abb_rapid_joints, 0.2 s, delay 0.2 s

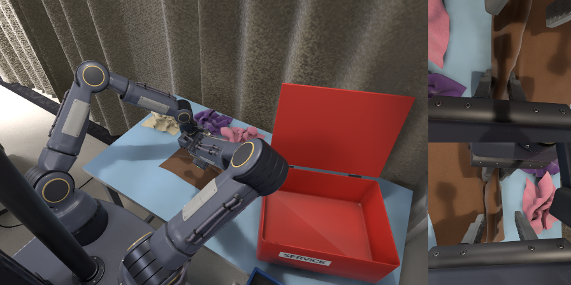R joints 14 39 39 116 -94 34 2, 504 -65 81, 51 22 -83, 86 -9 51, 52. L joints -4 54 20 86 -40 45 -52, 539 19 23, 11 -18 -98, -99 10 -13, 26. Torso joints 516. Base. Camera -66 -451 868, 59 38 -72, 54 -84 0
T_ROB_R: MoveAbsJ [13.6,39.1,38.5,116.4,-94.0,33.6,2.3], vmax, fine, tool0;
T_ROB_R: g_MoveTo 51.6;
T_ROB_L: MoveAbsJ [-4.1,54.1,20.4,86.1,-39.8,45.4,-52.3], vmax, fine, tool0;
T_ROB_L: g_MoveTo 25.7;
Set_torso [516.1];
Set_base [0.0,0.0,0.0];

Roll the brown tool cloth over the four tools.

T_ROB_R: MoveAbsJ [18.2,43.3,45.4,104.1,-63.0,44.0,-26.8], vmax, fine, tool0;
T_ROB_R: g_MoveTo 54.6;
T_ROB_L: MoveAbsJ [-9.7,48.7,11.8,97.7,-50.2,27.7,-40.4], vmax, fine, tool0;
T_ROB_L: g_MoveTo 23.1;
Set_base [0.1,0.0,0.0];
